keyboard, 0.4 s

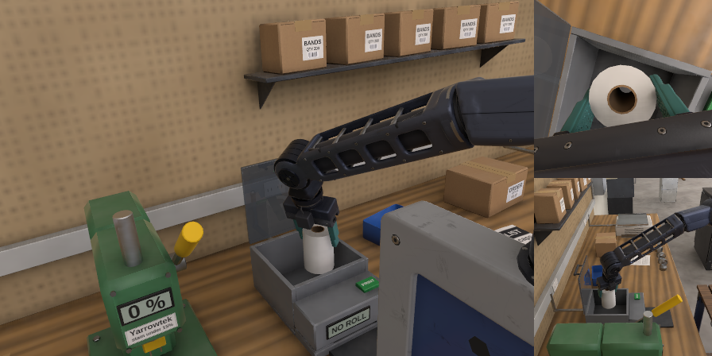R 84 483 807, 19 94 29, 85 0 -53, 71. Camera 1508, -3 37 93, 100 8 0

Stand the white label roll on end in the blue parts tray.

> d27 r71 w19 x10
